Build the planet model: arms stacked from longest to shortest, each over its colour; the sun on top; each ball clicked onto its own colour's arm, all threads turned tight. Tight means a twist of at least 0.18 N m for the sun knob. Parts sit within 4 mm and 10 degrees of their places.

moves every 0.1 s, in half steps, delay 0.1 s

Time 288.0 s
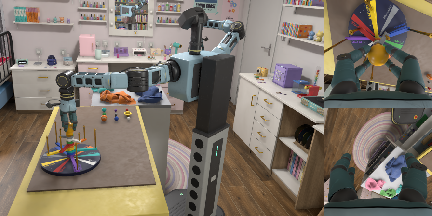C521 R563600792500600500433500426112t519434631i519566631m481566631r481434631e619551743 L399647558500600500466500594028t519522630i519477631m481478631r481523631e475587555

L501502504500568500500
L501502504500550500500
L501502504500536500500
L501500504500490500500
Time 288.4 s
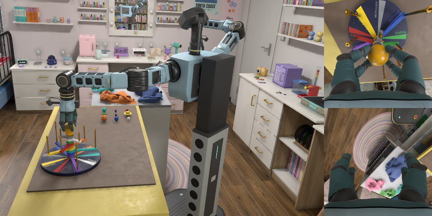C521 R563600792500600500433500426112t519434631i519566631m481566631r481434631e619551743 L399647558500600500499500600028t519521630i519477631m481479631r481523631e475587555

hold
hold
hold
hold
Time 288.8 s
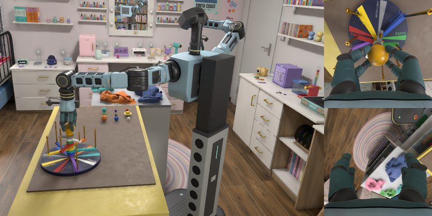C521 R563600792500600500433500426112t519434631i519566631m481566631r481434631e619551743 L399647558500600500491500600028t519522630i519478631m481478631r481523630e475586555

L501502504500510500500
L501502504500522500500
L501504504500530500500
L501504504500530500500
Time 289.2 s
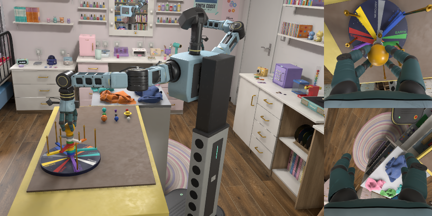C521 R563600792500600500433500426112t519434631i519566631m481566631r481434631e619551743 L399647558500600500501500600028t519521630i519478631m481479631r481523631e475586555

L501502504500522500500
hold
L499502504500506500500
hold
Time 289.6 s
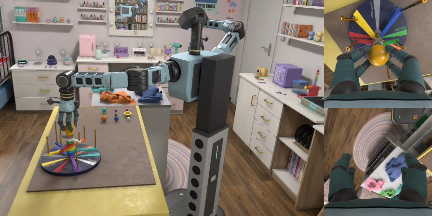C521 R563600792500600500433500426112t519434631i519566631m481566631r481434631e619551743 L399647558500600500510500599027t520521630i519478631m481479631r481523631e475586555

hold
Lt499493498i500514496m500513496r500486496
Lt500498500i500505499m500504499r500495499
Lt500501500i500499500m500499500r500501500
Lt500503500i500497500m500497500r500503500
Lt499504500i500497500m500497500r500503500
hold
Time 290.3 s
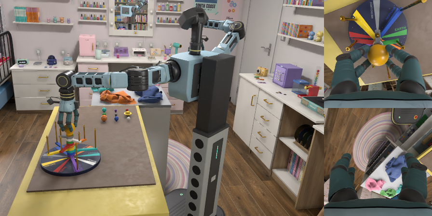C521 R563600792500600500433500426112t519434631i519566631m481566631r481434631e619551743 L399647558500600500511500599033t520524630i519475631m481476631r481525631e475586555

Lm500499500
L501500502m500499500
hold
Lt500499500
Lt500501500i500499500m500498500
Lr500501500
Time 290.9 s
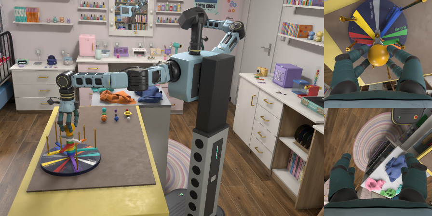C521 R563600792500600500433500426112t519434631i519566631m481566631r481434631e619551743 L399647558500600500511500599037t519526630i519473631m481473631r481527631e475586555

L499498504
L501480504t500501501i500499500
L501456504m500499500e498504500
L502422509500502500500t499501501
L503402519500504500500
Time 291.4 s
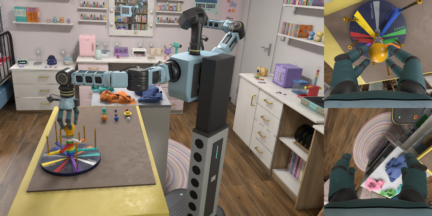C521 R563600792500600500433500426112t519434631i519566631m481566631r481434631e619551743 L399640558500600500511500599039t519527631i519472631m481472631r481528631e476586555

L511412544498510500500
L518438573498516500500t500499500i500501500m500501500r500499500
L526480606499524498500t500495499i500506499m500506499r500494499
L531514628500530498500t500499500i500501500m500500501r500500501e498506500
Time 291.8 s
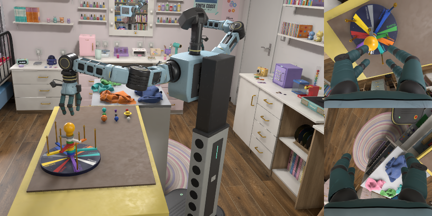C521 R563600792500600500433500426112t519434631i519566631m481566631r481434631e619551743 L402628569499600499520501598037t518526631i519473631m481473631r481526631e476584555

L534538641500532498500t500495499i500506499m500506499r500494499e494512500
L535550645502534499500t501500500i500500501m500500501r500500501
L535554645502534499500t501500500
L537554644502534499500t500500501i500500501m500501500r500499500
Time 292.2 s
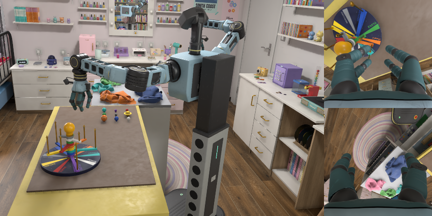C521 R563600792500600500433500426112t519434631i519566631m481566631r481434631e619551743 L408635593499600499539501592032t519524631i519476631m481476631r481524631e473586556

L537554644502534499500m500501500r500499500
L537554646502534499500t499500500i500502500
L537556646502534499500t500499500i500501500
L537556646502534499500t500498500i500502500m500502500r500499500
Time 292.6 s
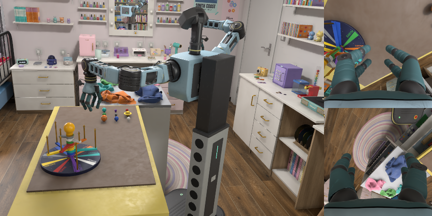C521 R563600792500600500433500426112t519434631i519566631m481566631r481434631e619551743 L414644617500600499557501582031t518524631i519477631m481476631r481523631e464588561

L537556644500534500500i500501500m500501500
L537554644500534500500i500502500m500501500r500499500
L537554644502534500500i500501500m500501500r500499500
L537554644502534499500t500499500i500502500
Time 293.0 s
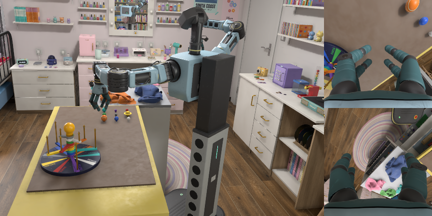C521 R563600792500600500433500426112t519434631i519566631m481566631r481434631e619551743 L421654642500600499573501569027t519522631i519479631m481478631r481522631e449595573

L537554644502532499500i500501500m500502500r500498500
L537556644502532500500t500499500i500502500m500501500r500499500e442544607
L537556646502534500500t500499500i500501500m500501500r500499500
L535554643502534500500r500499500
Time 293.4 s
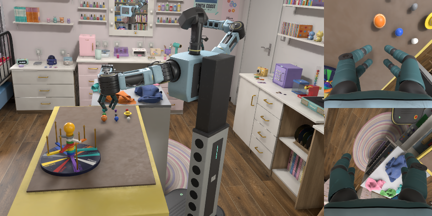C521 R563600792500600500433500426112t519434631i519566631m481566631r481434631e619551743 L427663666500600499585500553025t519521631i519480631m481479631r481521631e438604593

L533556635502532500500
L533556622502528500500i500499500
L525550595502522500500
L518538567502516500500
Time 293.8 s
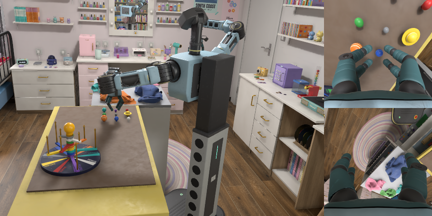C521 R563600792500600500433500426112t519434631i519566631m481566631r481434631e620551742 L433672687500600499593500538025t519520631i519480631m481479631r481520631e435611613

L509526537
L503516519
hold
L500504506500502500500
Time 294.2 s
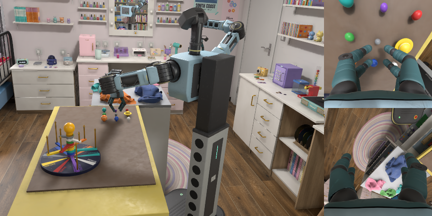C521 R563600792500600500433500426112t519434631i519566631m481566631r481434631e620551742 L434675692500600500594500534025t519520631i519479631m481479631r481520631e435612618

hold
hold
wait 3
L500502502
L500504502
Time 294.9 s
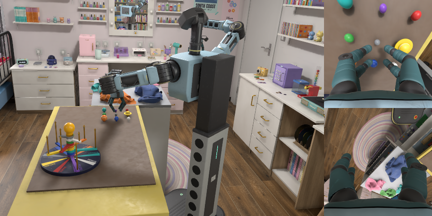C521 R563600792500600500433500426112t519434631i519566631m481566631r481434631e619551743 L434675692500600500594500533025t519520631i519479631m481479631r481520631e435612618

hold
hold
hold
L498514501
L498526501
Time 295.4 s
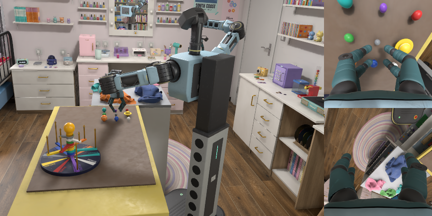C521 R563600792500600500433500426112t519434631i519566631m481566631r481434631e619551743 L434676692500600500594500533025t519520631i519479631m481479631r481520631e435613618

L497540503
L497544503
L497540503
L498532501
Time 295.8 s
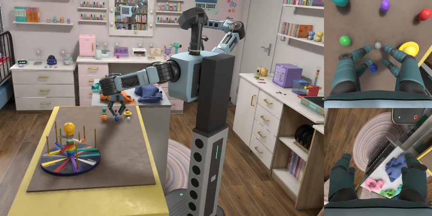C521 R563600792500600500433500426112t519434631i519566631m481566631r481434631e619551743 L433683692500600500594500533025t519520631i519479631m481479631r481520631e436615618

L500518502
L501510502
hold
hold
